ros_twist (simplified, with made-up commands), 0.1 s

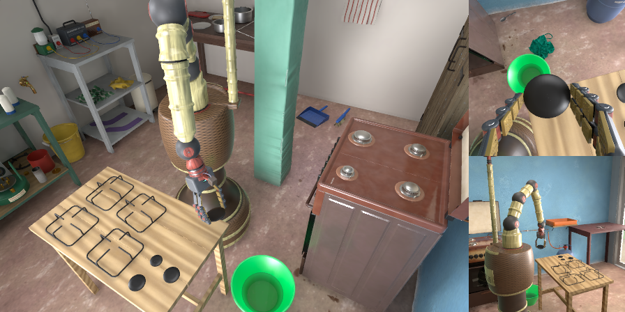R 521 248 792, 16 29 -94, 87 -49 0, 79. Base. Camera 1149 521 1658, -72 -21 -66, -24 97 -4

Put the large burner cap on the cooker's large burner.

twist: {linear: {x: -0.175, y: 0.160, z: 0.103}, angular: {x: 0.18, y: -0.10, z: 0.50}}
gripper: {position: 0.074}
cmd_vel: {linear: {x: 0.000, y: 0.000}, angular: {z: 0.00}}
